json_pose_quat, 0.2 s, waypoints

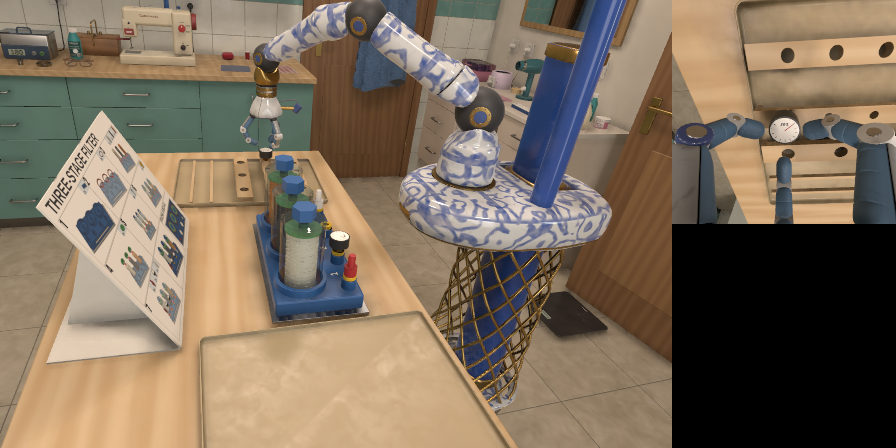R 505 -378 77, 0 0 -100, 58 81 0, 46, tips 0 -31 133, 27 15 133, -27 16 133. Base. Camera 694 920 552, -28 -83 -49, -96 27 9
{"arm": {"position": [0.505, -0.378, 0.077], "rotation": [0.001, -0.305, -0.952, 0.002], "gripper": 0.046, "thumb": [0.000, -0.031, 0.133], "index": [0.027, 0.015, 0.133], "middle": [-0.027, 0.016, 0.133]}, "base": [0.000, 0.000, 0.000]}

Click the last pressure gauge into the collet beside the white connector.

{"arm": {"position": [0.506, -0.377, 0.049], "rotation": [0.002, -0.305, -0.952, 0.001], "thumb": [0.000, -0.031, 0.132], "index": [0.027, 0.015, 0.132], "middle": [-0.026, 0.014, 0.131]}, "base": [0.000, -0.001, 0.000]}
